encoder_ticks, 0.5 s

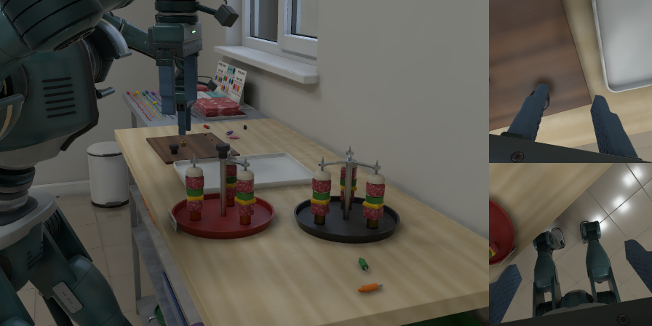R joints 117 29 -84 110 -61 99 -95, 346 -69 333, 0 0 -100, 0 -100 0, 110. L joints 62 125 -91 98 -76 65 -29, 131 647 102, -1 -1 -100, 2 -100 1, 46. Torso joints 385. Base. Camera 609 -907 499, -18 94 -30, 98 19 0
3374,2377,1088,3301,1349,3169,962,110,2750,3470,1015,3163,1179,2787,1718,46,385,0,0,2048

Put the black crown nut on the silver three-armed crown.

3374,2377,1087,3302,1348,3168,963,110,2769,3461,909,3043,1233,2728,1778,46,386,0,0,2048
